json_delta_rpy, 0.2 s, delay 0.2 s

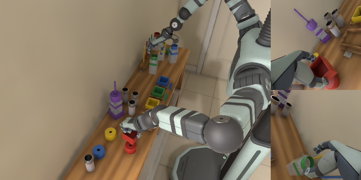R 530 -196 154, 1 0 -100, 94 34 0, 56, tips 12 6 105, 20 74 106, 6 74 105, -8 34 55. L 457 342 91, 0 1 -100, -97 25 0, 53, tips 12 -6 104, 20 -72 105, 6 -72 105, -8 -36 48. Base. Camera 245 875 875, 26 -69 -68, -93 -37 2

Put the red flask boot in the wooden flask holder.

{"right": {"grip": 0.72}, "left": {"position": {"x": -5.0, "y": -47.6, "z": -5.8}, "rotation": {"roll": 0.2, "pitch": 0.1, "yaw": 4.6}, "grip": 0.48}}
